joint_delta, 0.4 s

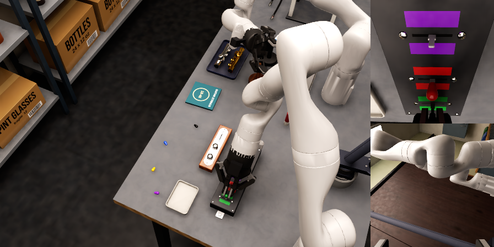R joints -23 64 -16 106 -42 105 89, 311 -181 263, -56 78 28, 9 39 -92, 85. L joints 52 37 0 121 31 50 19, 316 201 69, 8 53 -84, -99 11 -3, 9. Camera 244 704 1143, 22 -53 -82, -94 -35 -2

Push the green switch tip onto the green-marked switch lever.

L501511502503505486493491
